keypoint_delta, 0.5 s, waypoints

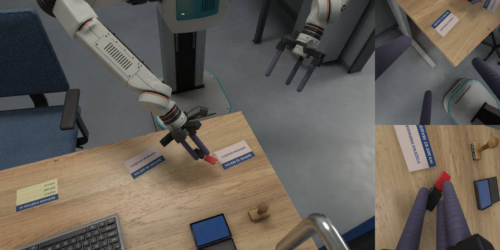R 45 756 454, 57 76 -32, 66 -65 -37, 31. L 333 646 669, -40 77 -50, -92 -32 24, 116. Camera 832, 0 80 60, 100 0 0

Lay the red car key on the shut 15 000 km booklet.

R577514486523493560520503597 L500500500500500500500500500
